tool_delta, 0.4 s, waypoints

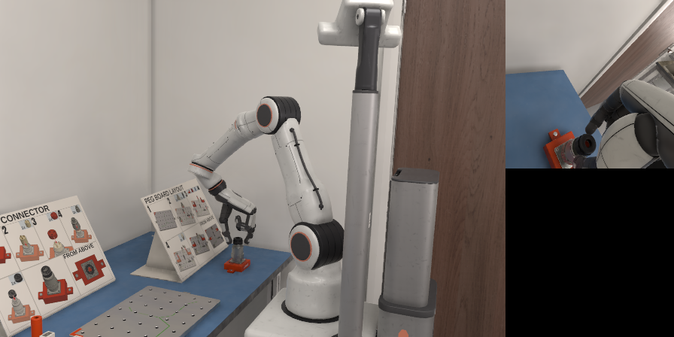R -35 509 1675, -1 100 0, 98 1 20, 23, tips 21 35 176, 22 98 178, 9 62 100, -14 58 88, -30 56 80. Base. Camera 614, 0 15 99, 100 -3 0

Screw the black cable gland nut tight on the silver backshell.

R501500498499500402499t500500500i500499500m500500504r500500505l501500505 B500500500
